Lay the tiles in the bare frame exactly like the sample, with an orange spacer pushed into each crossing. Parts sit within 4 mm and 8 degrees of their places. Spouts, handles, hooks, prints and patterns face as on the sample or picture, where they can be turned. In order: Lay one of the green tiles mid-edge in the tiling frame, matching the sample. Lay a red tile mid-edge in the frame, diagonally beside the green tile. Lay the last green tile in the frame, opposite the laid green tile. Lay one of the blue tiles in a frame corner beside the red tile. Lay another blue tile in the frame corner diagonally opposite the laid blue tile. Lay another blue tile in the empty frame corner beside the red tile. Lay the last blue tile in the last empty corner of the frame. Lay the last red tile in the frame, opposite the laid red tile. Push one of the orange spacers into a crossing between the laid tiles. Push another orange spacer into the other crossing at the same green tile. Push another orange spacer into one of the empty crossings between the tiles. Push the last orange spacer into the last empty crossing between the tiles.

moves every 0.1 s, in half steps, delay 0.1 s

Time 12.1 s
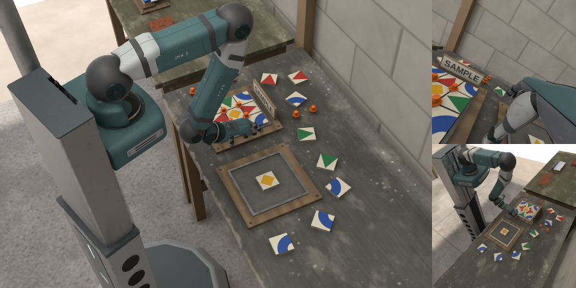C549 R505814535527591530593468515060t515495625i515597626m506544574e499696526

R599508459510530516500t500499499i500500499m500500501
R601506459510530514500t500501499i500498499
R601508459510528514500t500503500i500497500
R599508459510528514500t500503500i500497500
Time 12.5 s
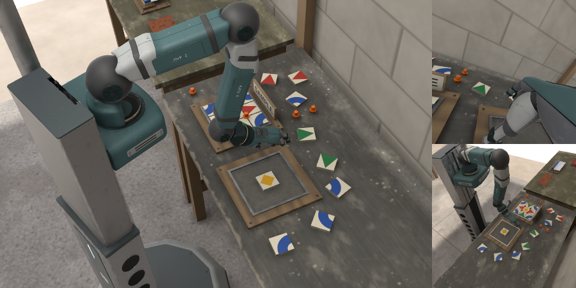C549 R527816527523592532597479491056t516497625i516594625m506543575e502688513

R599508459512526513500t500504500i500497500
R599508459512526513500i500497500
R597508460512524513500t500503500i500497500
R595508460509524512500t499503500i499497500
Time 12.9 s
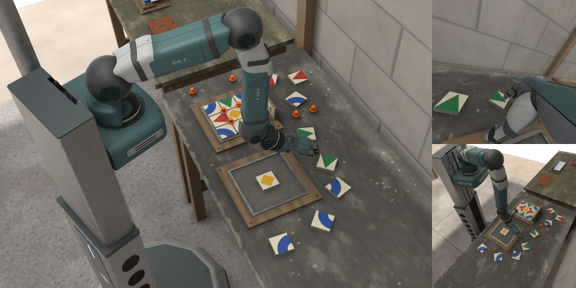C549 R551819518519591537594493468049t516502625i516590625m506543575e503687503

R573514470508516508500t499503500
R543522489503508505500t500499500i500498500
R518522499t500504500i500494500m500500499
R506510500t500502500i501500500m500500499
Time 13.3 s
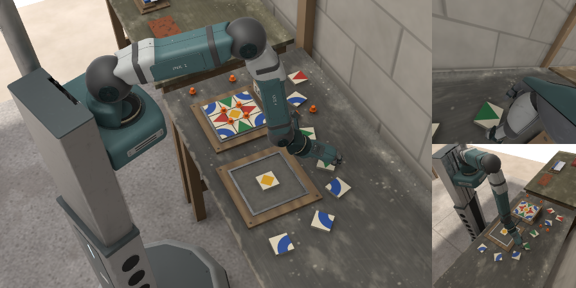C549 R564822514517590540591501459046t515504625i515587625m506543575e505692500

Rt500504500i500497500
Rt500500499i500503500m500500501
hold
R502512506500500500500t500499500
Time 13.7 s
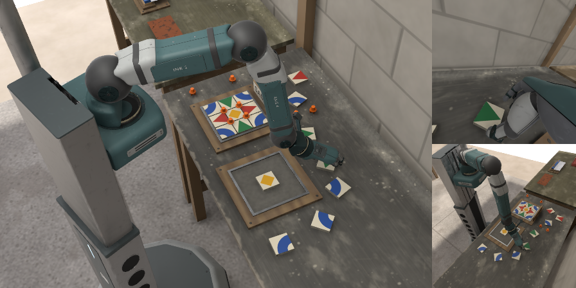C549 R564823514517590540591500459042t515507624i515585625m506543574e505692500

R506528513500498500500t500502500i500499500
R509534516500496500500t500504500i500496500m500500499
R508530514t500508500i500492500m500500497
R505520509t500505500i500495500m500500499
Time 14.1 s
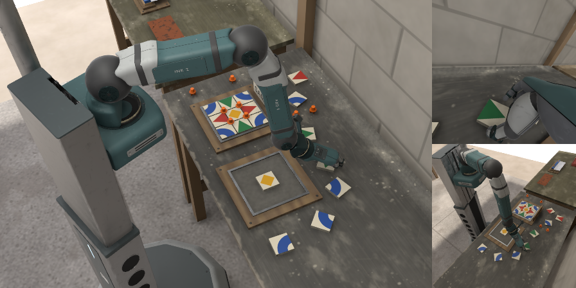C549 R566828517517590540592501460041t515508624i515585625m506544575e505697501

R501510504t500504500i500495500m500500501
Rt500499500i500498500
R500504500t500504500i500494500m500500499
Rt501508499i501490499m500500497
Rt500511499i501490499
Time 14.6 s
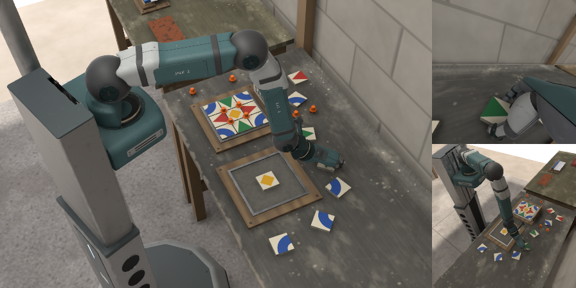C549 R566830518517590540592500460035t515512624i515580625m506544573e506700502

R499504502t500511499i501488499m500500497
Rt500511499m500500497
Rm500500497
R499502502494494502500m500500497
R501502504485484506500
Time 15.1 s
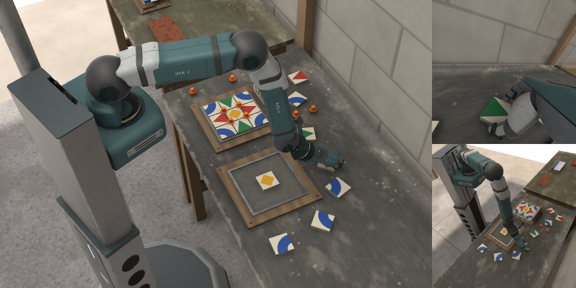C549 R566830518516591539592500462033t516513624i515579626m506544568e506700502

R502502508475472509500m500500497
R502502508469464508500
R502502508465458507500t499511499m500500497
R503502510464454505500
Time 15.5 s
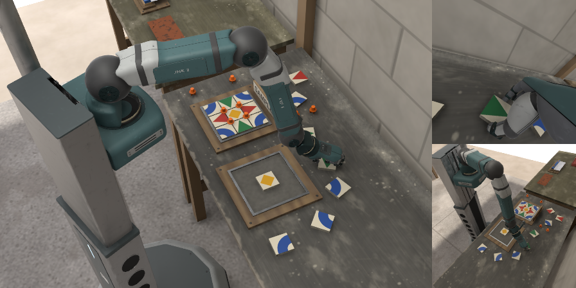C549 R566830518505597524598499482034t517513624i515579626m506544565e505698503

R501502510465452501500
R500502508467452499500t497511499m500501499
R498504507466452497500
R496504507467452492500
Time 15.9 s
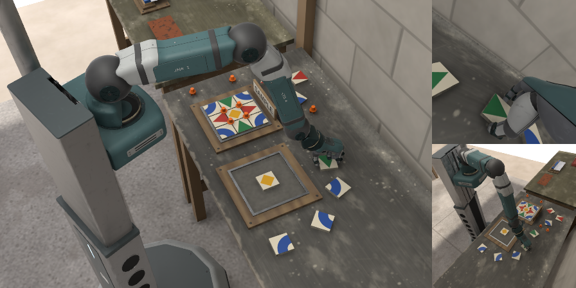C549 R567830518501600496598499521034t515513624i515579625m506544563e505697505

R494504508468452490500
R494504508468454488500
R495504505472462487500
R495504503480472489500
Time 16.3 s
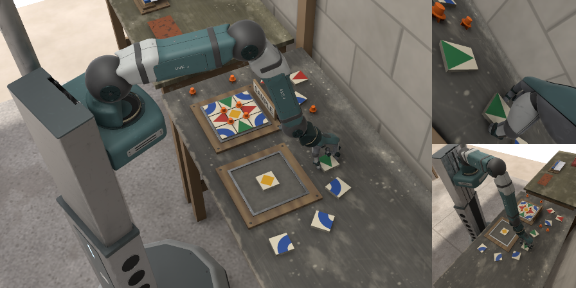C549 R566830519515596477586499551034t514513624i515579626m506545563e504697508

R497490503488482493500
R496470501
R475460498501502502500
R441464495505506505500t502511499
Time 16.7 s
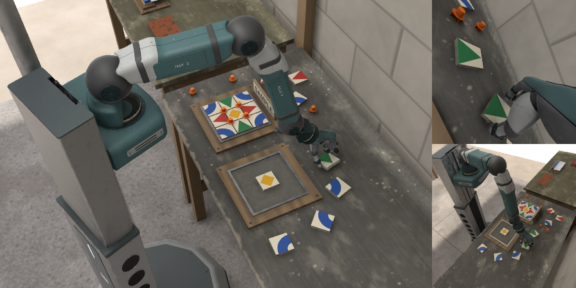C549 R564825519519594473582500557034t514513624i515579626m506545563e503691508

R417474493509510504500
R406486490510512506500
R402492489510512506500
R402492491510512506500
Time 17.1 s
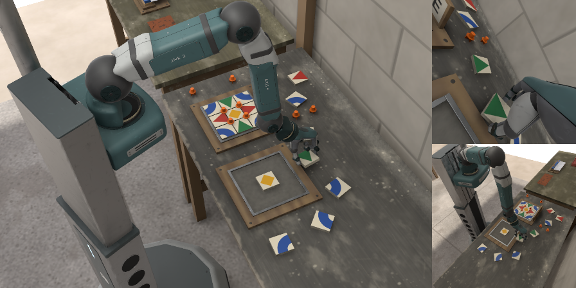C549 R544821518514597479587499550034t515513624i515579626m506545563e501683508

R402492491510512508500
R402492491510512508500
R402494491510510506500
R406494490508510506500
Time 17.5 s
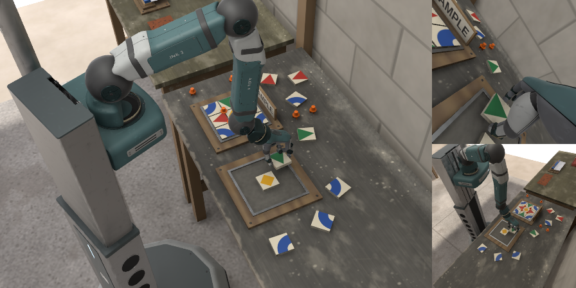C549 R525820516509598485590499543034t515513624i515579626m506545563e500680509

R428502492505508505500
R458516497503504503500
R481518499502502501500
R494508500501502502500
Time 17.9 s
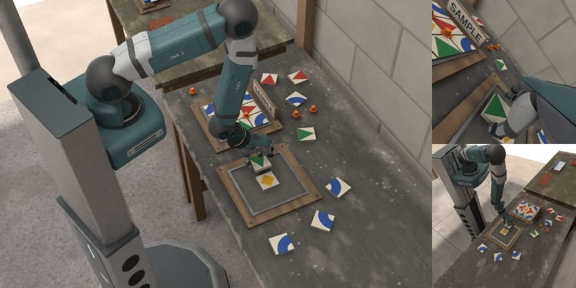C549 R512822515505599488592499538034t515513624i515579626m506545563e501683510

hold
R500500500
hold
R500508500499498498500
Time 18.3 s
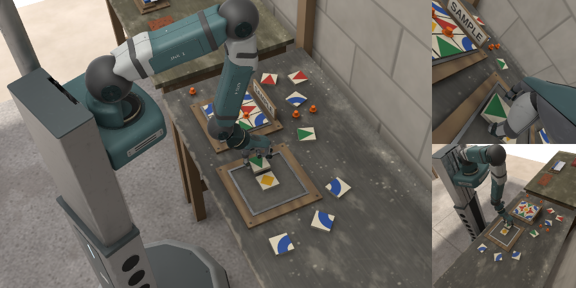C549 R511822515505599489592500538034t515513624i515579626m506545563e501683510

R501520498497496497500
R501524498
R500520500
R499512502
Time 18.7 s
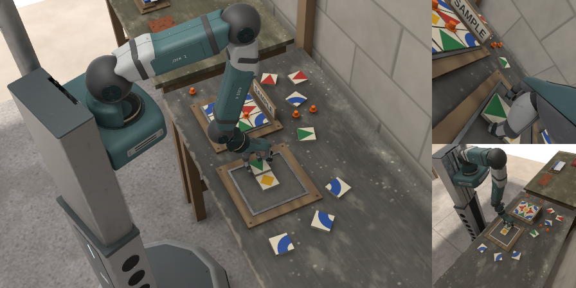C549 R512827515506599487592499540034t515513624i515579626m506545563e502688511

R501506502
Rt500505500i500495500
R498498501t500499500i500501500
Rt500498500i500502500
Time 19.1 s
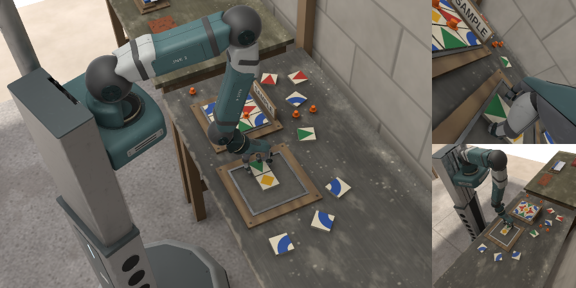C549 R511827515506599488592499540035t515512624i515580626m506545563e502689511

Rt500496500i500504500
Rt500496500i500504500
Rt500497500i500504500m500500502
Rt500499500i500502500m500499506
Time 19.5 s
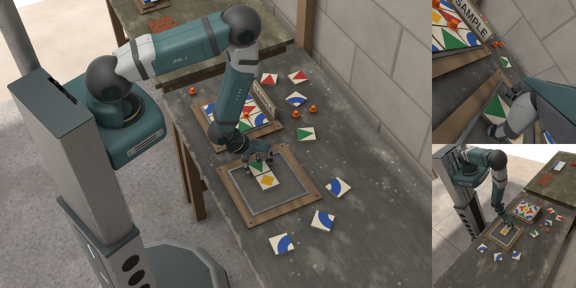C549 R511827515506599488592499540041t515508624i515584626m506545563e502688511

R500486500t500499500i500503500m500500506
R499464502500498500500t500499500m500500506
R501460527498490499500t500499500m500500505
R504472563497476497500m500499504
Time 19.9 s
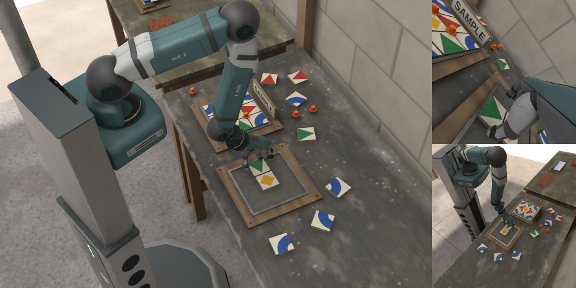C549 R511822516507599487591499541044t515507624i515587626m506544570e501685511

R508486591495468497500m500500503
R509494605495466497500
R510496607497466497500m500500501
R508494608497468497500
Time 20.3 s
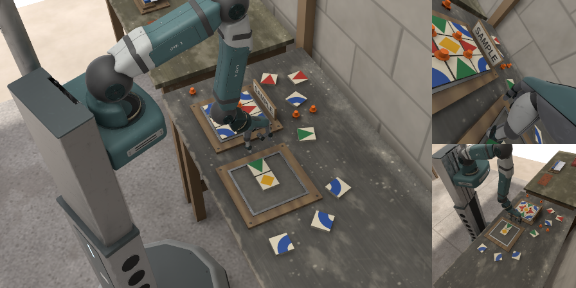C549 R514819538513598486577499564044t515506624i515587626m506544574e494679527

R508482606497470497500
R506468602497472495500
R506464600497472495500
R506470602497474497500
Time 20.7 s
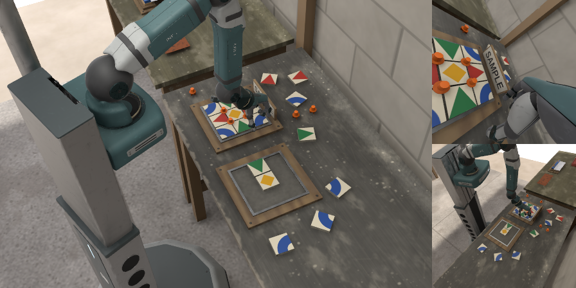C549 R516814559519597487561499579044t515506624i515587626m506544574e486674537

R507480604497476497500
R508492606498476494500
R508500606498476494500
R508502606497478495500
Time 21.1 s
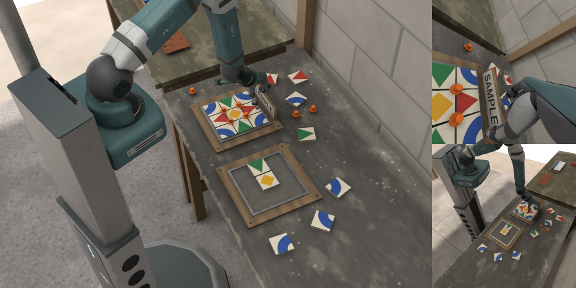C549 R519811582525596488546499589044t515506624i515587626m506544574e479675546

R508500606498478494500
R506498606498480494500
R508500606498480494500
R507506604498482494500
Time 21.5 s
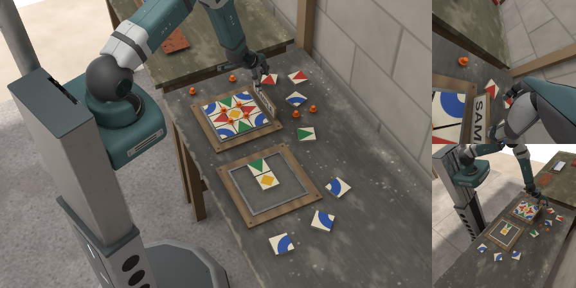C549 R521811605531595490531500595044t515506624i515587626m506544574e475681553

R507520595498484494500
R506540583498486494500
R505550559499490496500
R508546529
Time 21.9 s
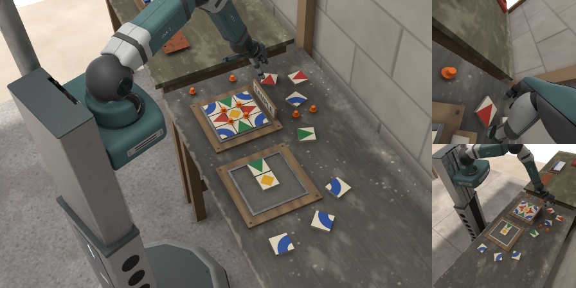C549 R523819622535593492521501598044t515506624i515587626m506544574e473694559

R506530509
R502514499
hold
hold
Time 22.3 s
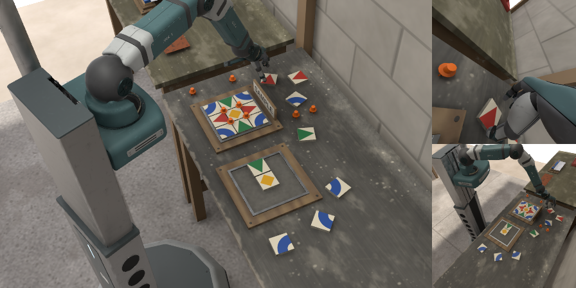C549 R524823623535593492521500598044t515506624i515587626m506544574e473699559

R502502499
R508518498502502499500
R512534499t500502500i500498499
R514534498500502500500t500504500i500498500m500500499
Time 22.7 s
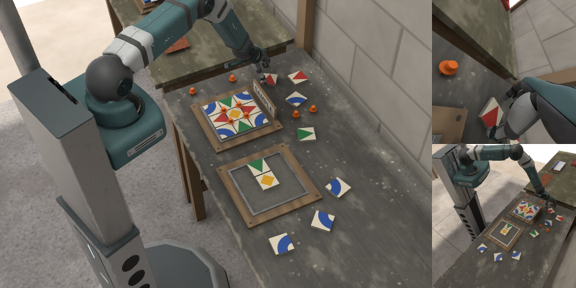C549 R525826623535593492522500598043t515507624i515586626m506544574e474703559

R512528497t500505500i500497500m501500500
R506516498t500505500i500495500m500500501
R502506499t500504500m500500501
R500502500t500504500i500495500
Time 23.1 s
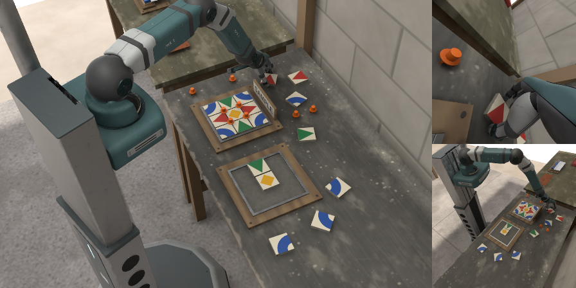C549 R527830623535593492523500597037t515511624i515582625m506543575e474707559

Ri500495500
Rt500501500i500498500m500500499
Rt501505500i501495500m500500498
Rt501509499i501491499m500500497
Rt501510499i501490499m500500497
R502502499501502502500t501511499i501488499m500500497
R502502499502510508500m500500497
R504502499504518515500m500500497
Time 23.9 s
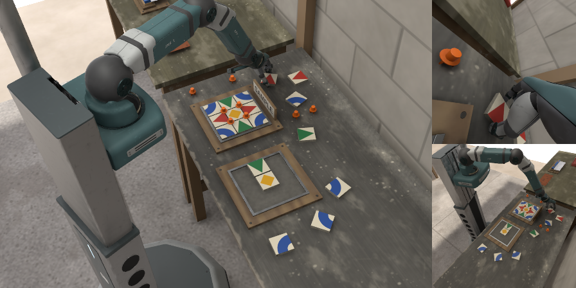C549 R527830623534594492524500597033t514514624i515580625m506544570e474708559

R506502498508530523500m500500497
R508502498512538528500
R510502497514542529500m500500497
R507504496514542527500
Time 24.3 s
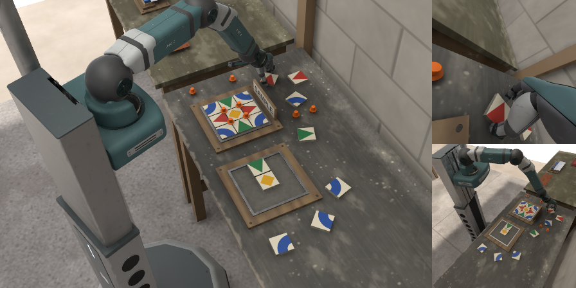C549 R527830623515599493546499589033t513514624i515580625m506544567e476708558

R505504497511532520500t503511499m500500497
R503500497510522514500
R503480495504514507500
R503456489m500501499
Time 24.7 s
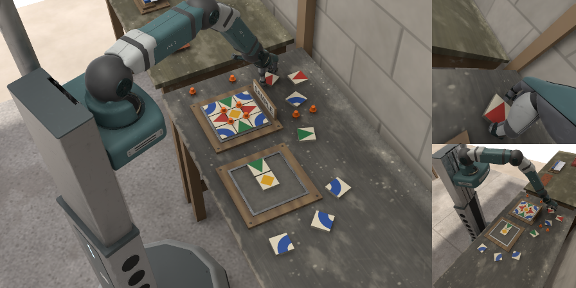C549 R527830623502600499563500578033t514514624i515580625m506544564e476708557

R504438462499502498500
R505434432501504496500
R506436415501506496500
R507444409499506496500
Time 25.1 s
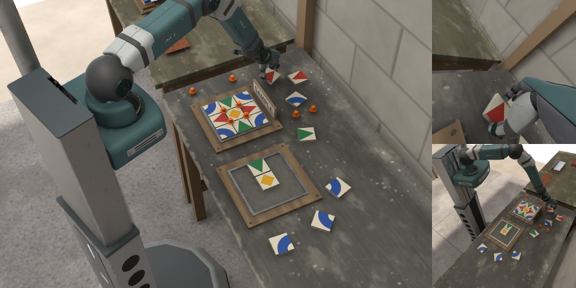C549 R528817612503600500566498575034t516513624i515579625m506545563e478689552

R507462403498506494500
R507478395498508494500
R508486390498510494500
R508490390498510494500
